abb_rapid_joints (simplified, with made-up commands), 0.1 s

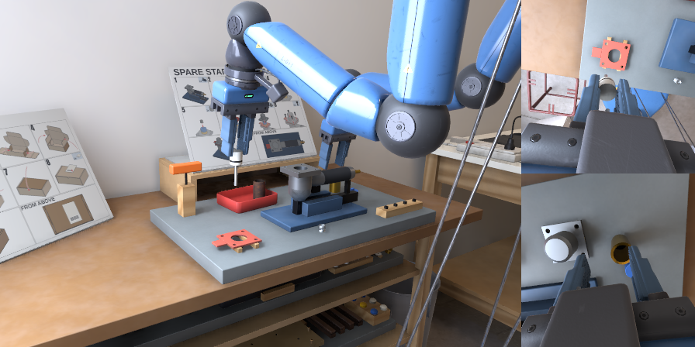R joints -11 17 76 -2 -82 12, 577 -124 118, 20 0 -98, -1 -100 0, 50. L joints 18 -6 127 4 -110 -17, 401 302 238, 20 -1 -98, -2 -100 0, 23. Torso joints 845. Base. Camera -310 746 419, 79 -56 -27, -57 -82 2
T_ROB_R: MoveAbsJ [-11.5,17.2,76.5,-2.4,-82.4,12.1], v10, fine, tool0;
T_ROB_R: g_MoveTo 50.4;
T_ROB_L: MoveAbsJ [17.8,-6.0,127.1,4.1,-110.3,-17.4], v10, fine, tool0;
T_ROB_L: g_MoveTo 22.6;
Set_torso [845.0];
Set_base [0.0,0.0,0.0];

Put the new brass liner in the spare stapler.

T_ROB_R: MoveAbsJ [-9.7,16.7,75.9,-2.2,-81.4,11.3], v150, fine, tool0;
T_ROB_L: MoveAbsJ [17.8,-5.9,127.1,4.1,-110.3,-17.4], v10, fine, tool0;
T_ROB_L: g_MoveTo 0.0;
Set_base [0.0,-0.1,0.0];
